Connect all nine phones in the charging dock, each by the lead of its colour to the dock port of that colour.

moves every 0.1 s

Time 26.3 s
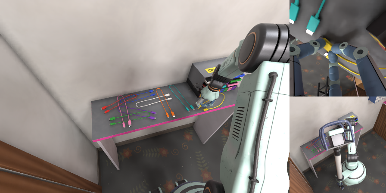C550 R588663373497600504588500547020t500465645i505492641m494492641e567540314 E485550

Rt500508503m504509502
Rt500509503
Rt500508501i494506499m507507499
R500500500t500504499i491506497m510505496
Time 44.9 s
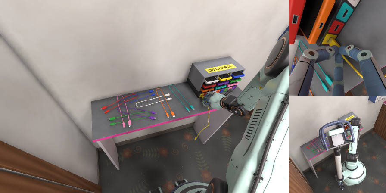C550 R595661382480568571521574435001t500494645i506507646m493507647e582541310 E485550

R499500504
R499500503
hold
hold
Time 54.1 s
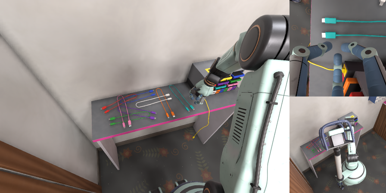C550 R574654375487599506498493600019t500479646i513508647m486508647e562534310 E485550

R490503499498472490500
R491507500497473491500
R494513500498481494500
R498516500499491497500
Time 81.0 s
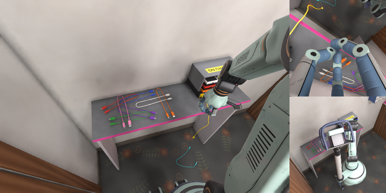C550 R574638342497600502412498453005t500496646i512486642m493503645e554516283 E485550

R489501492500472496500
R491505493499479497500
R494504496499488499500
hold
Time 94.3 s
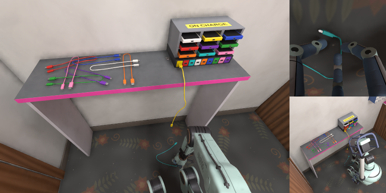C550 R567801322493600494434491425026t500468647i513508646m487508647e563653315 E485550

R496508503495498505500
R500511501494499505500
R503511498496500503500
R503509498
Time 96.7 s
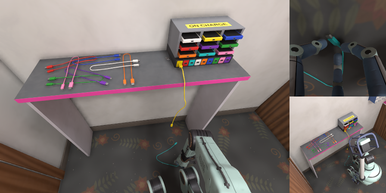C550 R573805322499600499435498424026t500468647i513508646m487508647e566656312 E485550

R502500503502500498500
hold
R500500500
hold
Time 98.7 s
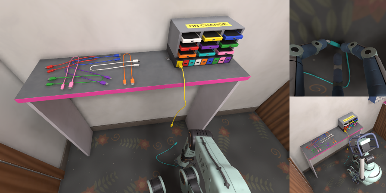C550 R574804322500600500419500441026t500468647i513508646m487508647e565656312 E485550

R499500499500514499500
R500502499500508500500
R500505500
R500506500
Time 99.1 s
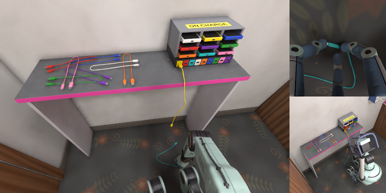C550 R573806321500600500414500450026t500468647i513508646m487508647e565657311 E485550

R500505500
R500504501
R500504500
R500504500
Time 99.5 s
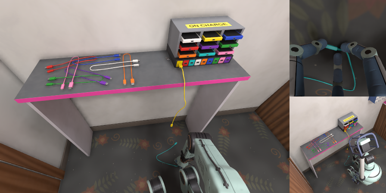C550 R574808321500600500414500450026t500468647i513508646m487508647e565659310 E485550

R500504500
R500503499
R501503499
R500504499
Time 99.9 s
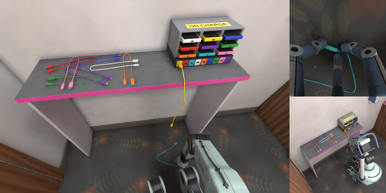C550 R574809321500600501414501450026t500468646i513508646m487508647e565661309 E485550

R500504499
R499503499t500501500
R499503499t500503500
R499503499t500504500
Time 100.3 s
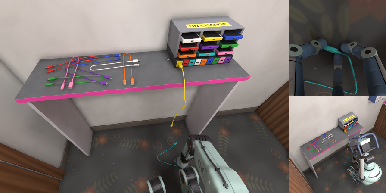C550 R574810321501600501413501450026t500468646i513508646m487508647e565662308 E485550

R498503499t500504500m499499500
Rt500505500
Rt500504500m499497500
Rm498497500
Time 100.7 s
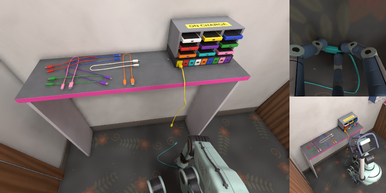C550 R574810321500600501413501450026t500468647i513508646m487508646e565663307 E485550

Rt500503498m498496500
hold
R499497500
R500493500
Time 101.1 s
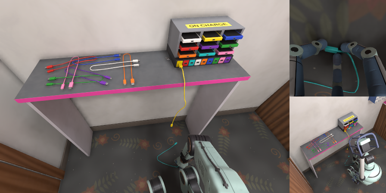C550 R574809321500600500414500450025t500470646i513508646m485506647e565662308 E485550

R499491501500495500500t500499501m501501500
R498491501500489500500
R498491501500487500500
R499492501500489500500
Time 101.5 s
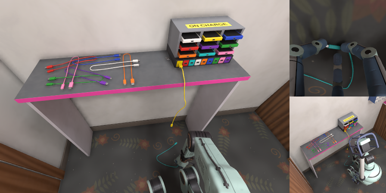C550 R573806322500600500422500437026t500468647i513508646m486508647e565658311 E485550

hold
hold
R500500500
hold
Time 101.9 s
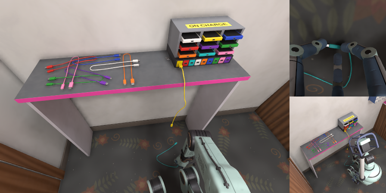C550 R573805322500600500424500435026t500468647i513508646m487508647e564657312 E485550

hold
hold
hold
hold
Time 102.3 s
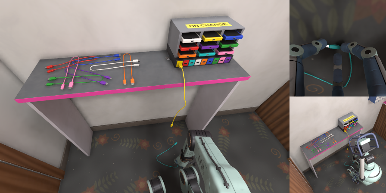C550 R573805322500600500424500435026t500468647i513508646m487508647e564657312 E485550

hold
hold
hold
hold
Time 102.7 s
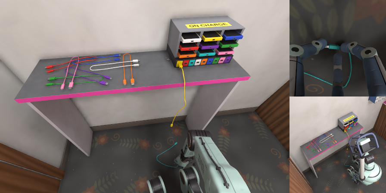C550 R573805322500600500424500435026t500468647i513508646m487508647e564657312 E485550

hold
hold
hold
R497499500500494500500
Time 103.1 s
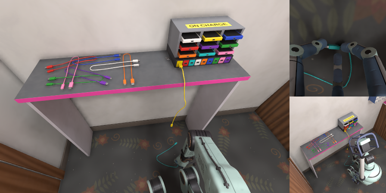C550 R573805322500600500425500434026t500468647i513508646m487508647e564657312 E485550

R494498500500488500500
R493497500500486500500
R494497499500486501500
R496500499500491501500
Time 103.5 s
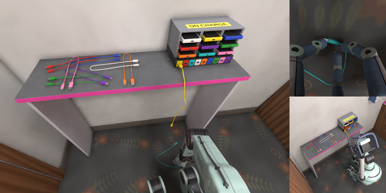C550 R570804322500600500439500421026t500468647i513508646m487508647e563656313 E485550

R498503500
R500504500
R500504500
R501504501
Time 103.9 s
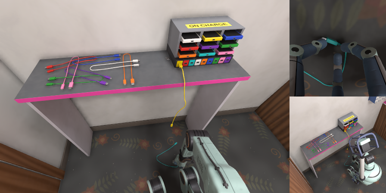C550 R570806322500600500440500420026t500468647i513508646m487508647e562657312 E485550

R501504501
R501504502
R501505503
R502504502
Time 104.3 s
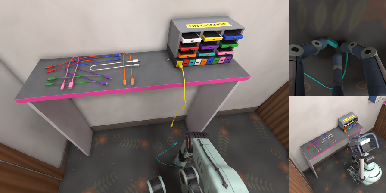C550 R571807323500600500440500420026t500468647i513508646m487508647e563659310 E485550

R502504500t500500499
Rt500501499
hold
Rt500502500
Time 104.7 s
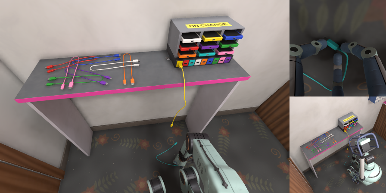C550 R571808323500600500440500420026t500468646i513508646m487508647e563660310 E485550

hold
Rt500502501
R500501496
R501500496t500501502
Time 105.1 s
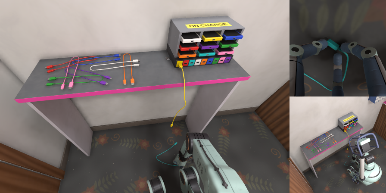C550 R571808324500600500440500420025t500469646i513508646m487508647e563660310 E485550

R502501495t500500502
R502501495t500499501
R502501494t500498500
R502502494t500497499
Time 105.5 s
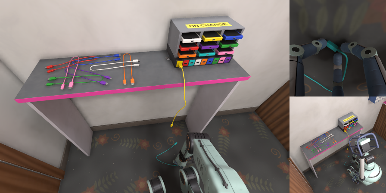C550 R572808323500600500440500420027t500467648i513508646m487508647e563660310 E485550

R502501495t500499498
R502501495t500501497
R502501497t500504498
R502501498t500506499
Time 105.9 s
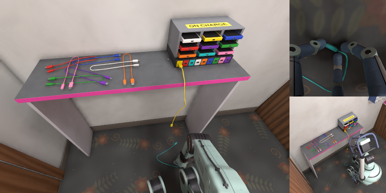C550 R573808322500600500440500420027t500467645i513508646m487508647e564660309 E485550

R502502498t500508501
Rt500508502
Rt500507502
Rt500505501
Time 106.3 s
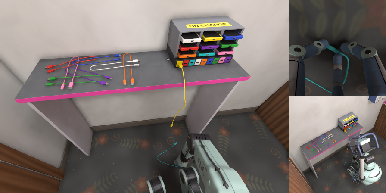C550 R574808322500600501440501420024t500471648i513508646m487508647e565661309 E485550

R498502495t500502500
Rt500499499
Rt500496498
R497501496t500495497
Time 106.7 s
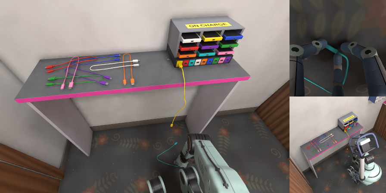C550 R574809322500600500440501420026t500467646i513508646m487508647e565661309 E485550

R496498499t500496497
R495495501
R495492502500500500500t500502500
R497491502t500503502
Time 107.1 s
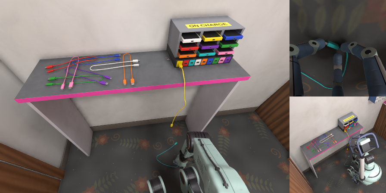C550 R572806322500600500440500420027t500466644i513508646m487508647e564659310 E485550

R501492502
R503493502t500501502
hold
R500499500
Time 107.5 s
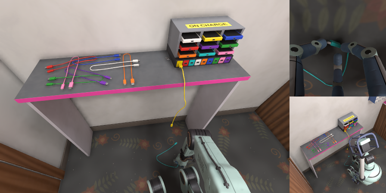C550 R572804323500600500440500420026t500467647i513508646m487508647e564656312 E485550

hold
hold
hold
hold
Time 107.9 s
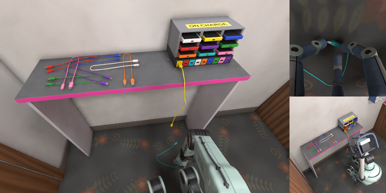C550 R572804323500600500440500420026t500467647i513508646m487508647e564656312 E485550

Ri503502500m497502500
hold
hold
hold
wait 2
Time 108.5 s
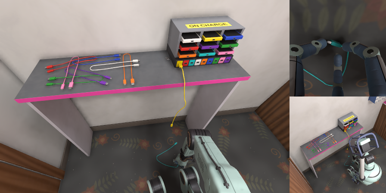C550 R572804323500600500440500420031t500467647i516510646m484510647e564656312 E485550

hold
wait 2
R502502502
R504503504
R504504506
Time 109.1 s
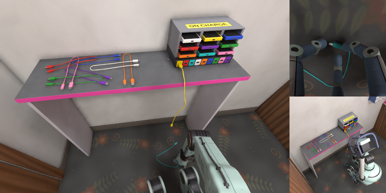C550 R573805324500600500440500420031t500467647i516510646m484510647e564657312 E485550

R504505507
R503508504
R502510501
R501509500
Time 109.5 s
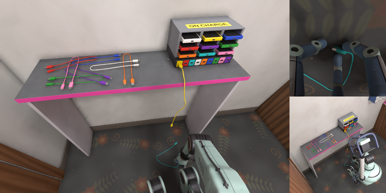C550 R574808326500600500440500420031t500467647i516510646m484510647e565661308 E485550

R500508500
hold
hold
hold
hold
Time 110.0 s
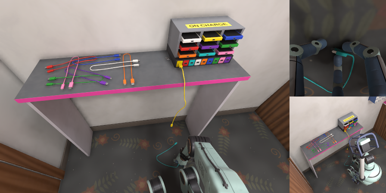C550 R574810326500600500440500420031t500467647i516510646m484510647e565663306 E485550

Ri497498501m503498501
hold
Ri497498501m503498501
Ri496498500m504497500
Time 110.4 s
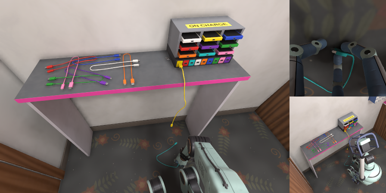C550 R574810326500600500440500420027t500467647i513508648m486508648e565663306 E485550

Ri495497499m505497499
hold
Ri496497499m504498499
Ri494497499m506497498
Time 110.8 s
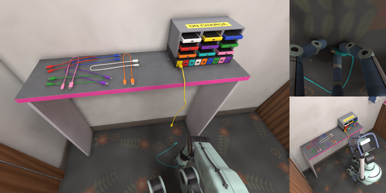C550 R574810326500600500440500420022t500467647i511505647m489505648e565663306 E485550

Ri494497498m508497497
Ri493498497m509498496
Ri493500497m509499496
Ri493502497m510501496
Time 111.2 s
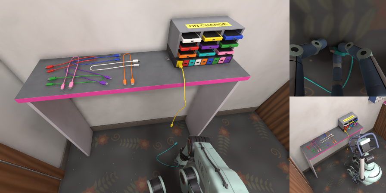C550 R574810326500600500440500420020t500467647i510504648m490504647e565663306 E485550

Ri492503497m510502496
R502500500500504500500
R505499500500508500500
R506499499500510500500
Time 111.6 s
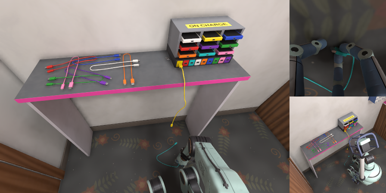C550 R576810326500600500434500425022t500467647i510507648m490507648e566663306 E485550

R505499499500510500500
R505499499500510500500
R505500499500509500500
R505500499500509500500
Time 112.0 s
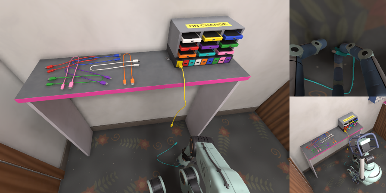C550 R578809325500600500424500436022t500467647i510507648m490507648e567663306 E485550

R505500499500510499500
R504500499500510499500
R504500498500510500500
R504500498499509500500
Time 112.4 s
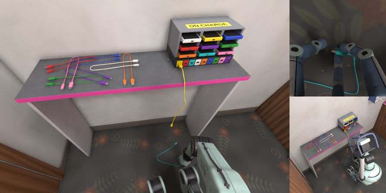C550 R580809324500600500415500448022t500467647i510507648m490507648e568663306 E485550

R505500499499509500500
R505500499500510500500
R504500498500510500500
R503500498500510500500
